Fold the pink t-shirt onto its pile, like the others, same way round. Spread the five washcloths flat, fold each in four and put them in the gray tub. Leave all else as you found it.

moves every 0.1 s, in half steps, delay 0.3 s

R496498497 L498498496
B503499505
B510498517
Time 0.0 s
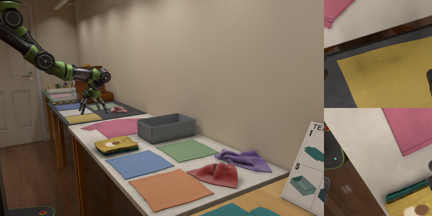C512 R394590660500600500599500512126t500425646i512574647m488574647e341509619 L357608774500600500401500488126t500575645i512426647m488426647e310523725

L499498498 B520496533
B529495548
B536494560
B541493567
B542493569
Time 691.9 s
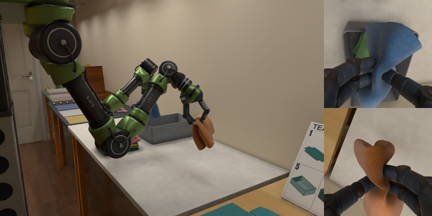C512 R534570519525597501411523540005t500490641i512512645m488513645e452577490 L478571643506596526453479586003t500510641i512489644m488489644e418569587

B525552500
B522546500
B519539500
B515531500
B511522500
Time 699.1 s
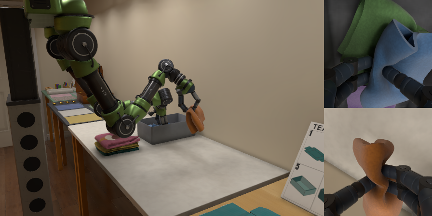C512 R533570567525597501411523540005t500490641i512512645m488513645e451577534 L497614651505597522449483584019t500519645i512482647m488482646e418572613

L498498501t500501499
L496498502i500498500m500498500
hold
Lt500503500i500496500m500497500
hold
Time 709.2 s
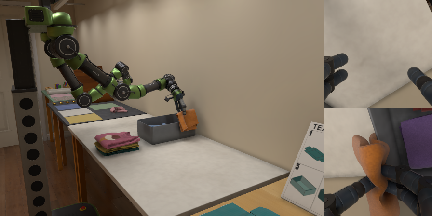C512 R531595651530592475474533591004t500491641i512511644m488512645e437554633 L439582753506600507523491597079t500549646i512453647m488452646e365578707

R482518530
R484520529500500500500
R485522526503500501500
R485522526505498502500
R485522526
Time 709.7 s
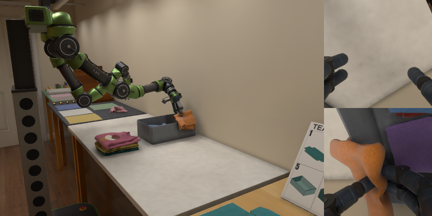C512 R528599658530592474475534591004t500491641i512511644m488512645e436552638 L439582753506600507523491597079t500549646i512453647m488452646e365578707

R483522527
R483522527505500502500
R481522531508500502500
R481522533508498502500
R480522534508498502500
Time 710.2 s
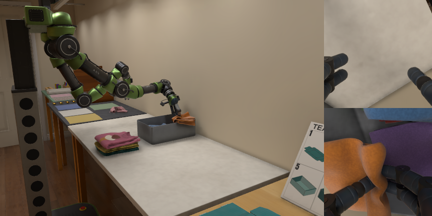C512 R525604665530593476474532591004t500491641i512511644m488512645e436551640 L439582753506600507523491597079t500549646i512453647m488452646e365578707

R482522530508498502500
R483520527508500502500
R486520524508500502500
R486520524509498504500
R485520519511498503500
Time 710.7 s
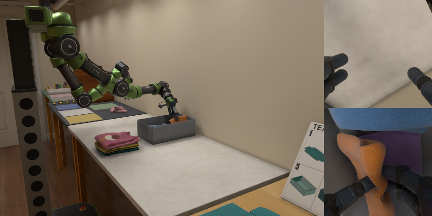C512 R521610672528594482472526593004t500491641i512511644m488512645e435550642 L439582753506600507523491597079t500549646i512453647m488452646e365578707

R487520518514498504500
R488520516514498504500
R490518515514498504500t500522488
R493512508511498503500
Ri500480490
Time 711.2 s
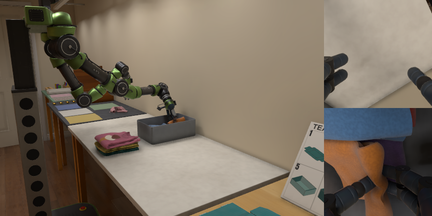C512 R519614677525596490470517594004t500491641i512511645m488512645e434550643 L439582753506600507523491597079t500549646i512453647m488452646e365578707

hold
Rm500478489
hold
hold
R496502500503500501500
R496506500505498502500
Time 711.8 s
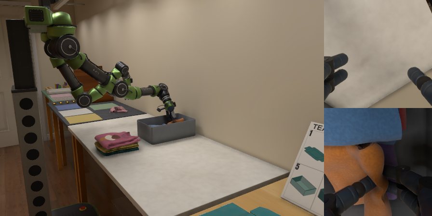C512 R518616678524597495469513594003t500491641i512511645m488512645e434551642 L439582753506600507523491597079t500549646i512453647m488452646e365578707

R496510502508498502500
R496508502508498502500
R496506502
R497502499i500480490
R498500496t500515493i500485494m500484493
Rt500500501i500498499m500497499
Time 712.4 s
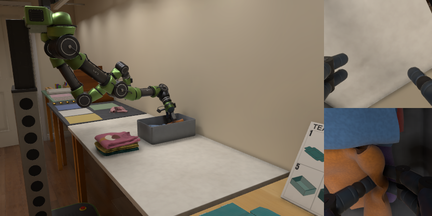C512 R518618679522597499468508594003t500491641i512512645m488512645e433553641 L439582753506600507523491597079t500549646i512453647m488452646e365578707

R500500496t500490504i500506501m500506501
R500500496t500488504i500508501m500507501
R499498494t500485503i500510500m500510500
R499498494t500489502m500507500
R499498494t500487501i500507500m500507500
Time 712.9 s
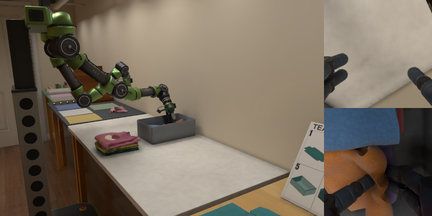C512 R518619679522597499468508594017t500483644i512517646m488517647e433553641 L439582753506600507523491597079t500549646i512453647m488452646e365578707

R500498496t500494500i500504500m500504500
R500490496t500496500i500502500m500502500
R498482496
R497478499t500501500
R497476499t500503500
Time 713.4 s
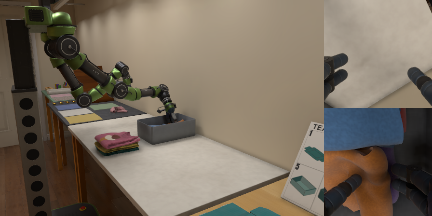C512 R518618678522597500468508594039t500470646i512526646m488526647e433553640 L439582753506600507523491597079t500549646i512453647m488452646e365578707

R497476499
R497476499
R497476499
R497474499t500499500i500502500m500502500
R497466495500498500500
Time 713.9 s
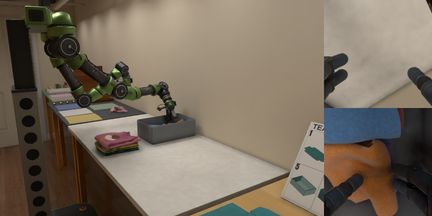C512 R518614678522597500468508594037t500472646i512526646m488526647e433554640 L439582753506600507523491597079t500549646i512453647m488452646e365578707

R499458489497494499500t500497500i500503500m500503500
R499452485497492499500
R500450484496492497500t500496500i500503500m500503500
R500450484497492499500
R500452484497492499500t500497500i500504500m500504500
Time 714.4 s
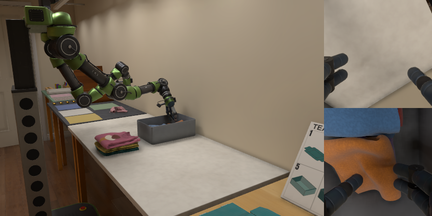C512 R518606677523597499465509593041t500470646i512529646m488529647e432555639 L439582753506600507523491597079t500549646i512453647m488452646e365578707

R500450484497492499500
R498452483496492497500t500497500i500504500m500504500
R491456475496486500500t500495500i500504500m500504500
R483464464495480503500t500496500
R476470456497476506500t500494500i500506500m500506500
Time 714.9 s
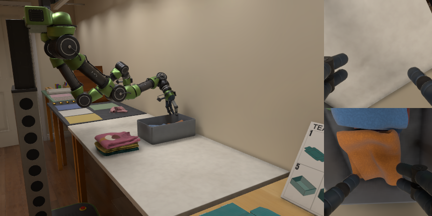C512 R518596674524597499460511591049t500466646i512533646m488533647e431557637 L439582753506600507523491597079t500549646i512453647m488452646e365578707

R472472454497474506500t500497500i500504500m500504500
R471474452497474506500t500493500i500507500m500507500
R472474454497474506500t500497500i500504500m500504500
R472474454497474506500t500492500i500508500m500508500
R472472454495476507500t500496500i500504500m500504500
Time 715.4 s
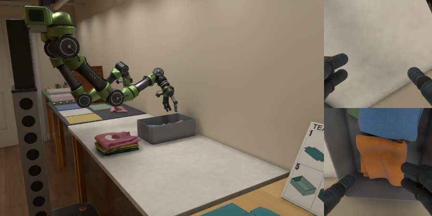C512 R514589666521598500444512582062t500460646i512539646m488539647e427564631 L439582753506600507523491597079t500549646i512453647m488452646e365578707

R472472454495476507500t500492500i500508500m500508500
R474474457497476506500
R483482468497482504500
R490490482
hold
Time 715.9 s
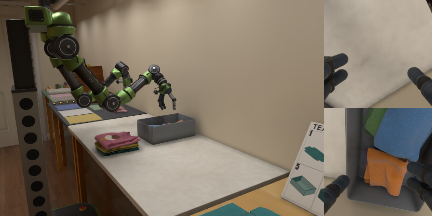C512 R508584656516599500430511570081t500450646i512548647m488548647e423569625 L439582753506600507523491597079t500549646i512453647m488452646e365578707

hold
hold
R486494492498498501500t500497500i500503500m500503500 L487494493t500503500i500496499m500497500
R475488484499496503500t500495500i500505500m500505500 L479488486500502500500t500505500i500495499m500496500
R467484477499494503500t500495500i500505500m500505500 L471484484500504500500t500506500i500494500m500495500
R466484475499494503500t500496500i500504500m500504500 L470484482t500504500
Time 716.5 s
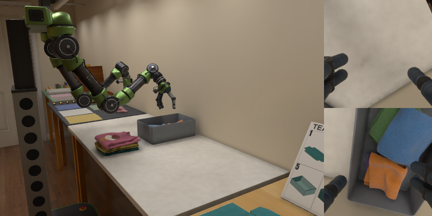C512 R507583654515599500427511567084t500449646i512550646m488550647e422570623 L439582753506600507523491597079t500549646i512453647m488452646e365578707

R464486476499494503500t500496500i500504500m500504500 L470484482500504500500t500505500i500495500m500495500
R464484476499494503500t500495500i500505500m500505500 L470484482i500496500
R466484475498494501500t500495500i500505500m500505500 L470486482t500506500i500495500m500494500
R466484475498494501500t500495500i500505500m500505500 L470486482500504500500t500504500i500496500
R466484475499494503500t500496500i500505500m500505500 L470484482t500506500i500494500m500494500
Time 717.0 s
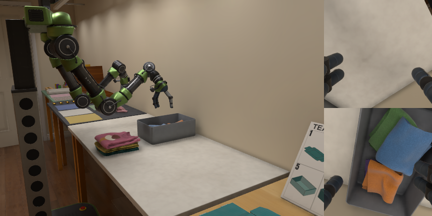C512 R501580649513599500424510564097t500442646i512557647m488557647e418573621 L433579750507600507526491596093t500556646i512445647m488446647e362579705

R464484476499494503500t500495500i500505500m500505500 L470484482501504502500
R464484476499494503500i500504500m500504500 L470484482t500506500i500494500m500494500
R464484476499494503500t500495500i500505500m500505500 L470484482501504502500
R466486475499494503500i500504500 L470484482t500505500i500495500m500494500
R466484475499492503500t500495500i500505500m500505500 L468484483500504500500t500504500i500496500
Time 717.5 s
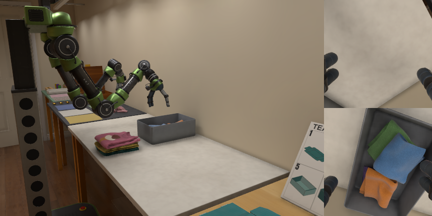C512 R494577644512599500421509560112t500435646i512564647m488564647e415576618 L427576746507600507528491596108t500563646i512438647m488438647e359581704

R466484475 L468484483t500505500i500495500m500495500
R464484476499494503500t500495500i500504500m500504500 L468484483500504500500t500504500i500496500m500496500
R464484476498494501500i500503500m500503500 L470486482t500505500i500495500m500495500
R467486477499492503500 L473486483
R475490484 L480490488498502501500
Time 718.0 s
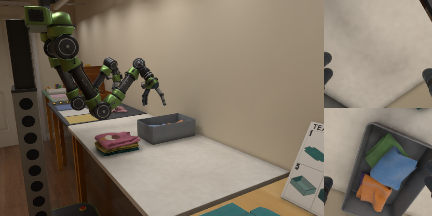C512 R486574639510599500418508556126t500428646i512571647m488571647e411578615 L420572743507599508530491595124t500571646i512430647m488430647e356582702

hold
hold
hold
hold
hold
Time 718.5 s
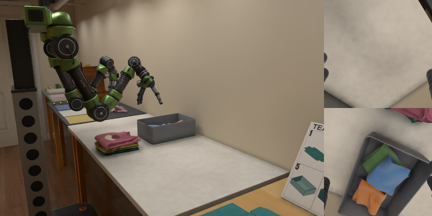C512 R481571636509600500415508553126t500425646i512574646m488574647e409579614 L416570740506600507532491594126t500575646i512426647m488426646e354582702

hold
hold
hold
hold
hold
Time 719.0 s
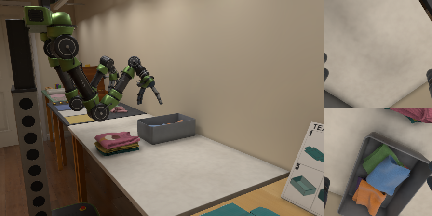C512 R481572636509600500415508553126t500425646i512574647m488574647e410579614 L416570740506600507532491594126t500575646i512426647m488426647e355582702

hold
hold
hold
hold
hold
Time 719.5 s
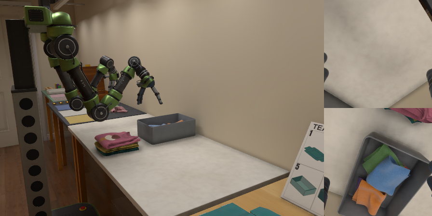C512 R481572636509600500415508553126t500425646i512574647m488574647e410579614 L416570740506600507532491594126t500575646i512426647m488426647e355582702

done
